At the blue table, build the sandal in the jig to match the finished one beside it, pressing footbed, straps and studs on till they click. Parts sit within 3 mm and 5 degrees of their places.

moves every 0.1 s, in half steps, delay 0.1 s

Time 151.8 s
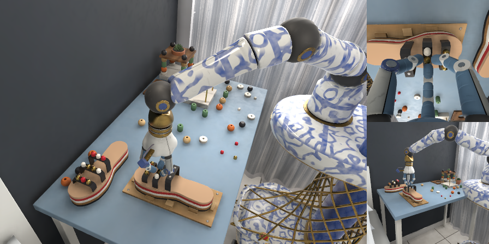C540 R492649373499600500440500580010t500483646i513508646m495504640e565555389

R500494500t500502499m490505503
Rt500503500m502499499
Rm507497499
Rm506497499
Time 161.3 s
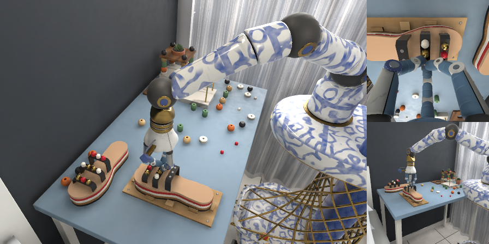C540 R492649376499600499439500579003t500488646i501502640m488506646e565553391

hold
Rt500504498i505501503m508496496
R508526499i505501504
R508520499t500501499i507502505m504498497
R506510500t500495501i512505507m498501500
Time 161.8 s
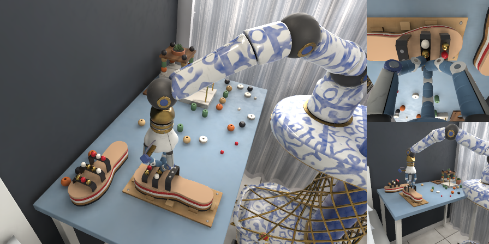C540 R492650376499600499439500579002t500488645i502503639m489507646e565553391

R506502500t500492502i515507508m494503501
R504496501t500492502i516507508m493504501
R502496499t500496501i517508508m495503501
Ri506503502
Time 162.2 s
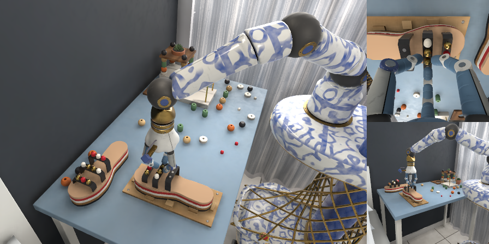C540 R493649376500600500439501579021t500480647i515509646m484509646e566552391

Ri501500500
hold
R500498500
R501486502
R504474505
